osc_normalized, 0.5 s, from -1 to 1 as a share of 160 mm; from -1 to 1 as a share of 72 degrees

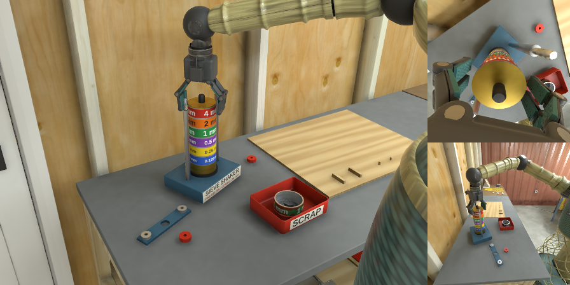R 881 -24 248, 0 0 -100, -67 -74 0, 98. Camera -89 432 718, 78 -40 -48, -46 -89 0

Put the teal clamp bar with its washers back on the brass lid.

[-0.064, -0.033, 0.346, 0.000, 0.000, 0.000, -0.74]
